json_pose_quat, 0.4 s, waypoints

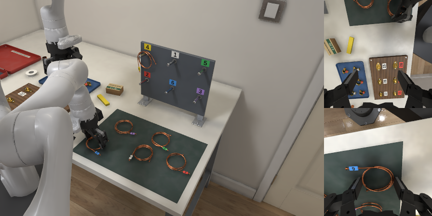R 316 357 19, 14 7 -99, -43 90 0, 70. L 285 561 187, 0 0 -100, -87 -50 1, 85. Camera 205 -308 687, 39 68 -62, 88 -47 5
{"right": {"position": [0.316, 0.357, 0.019], "rotation": [0.078, -0.219, 0.972, 0.017], "gripper": 0.070}, "left": {"position": [0.285, 0.561, 0.187], "rotation": [0.003, 0.865, -0.502, -0.001], "gripper": 0.085}}

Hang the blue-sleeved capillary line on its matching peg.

{"right": {"position": [0.316, 0.357, 0.025], "rotation": [0.081, -0.219, 0.972, 0.020], "gripper": 0.066}}
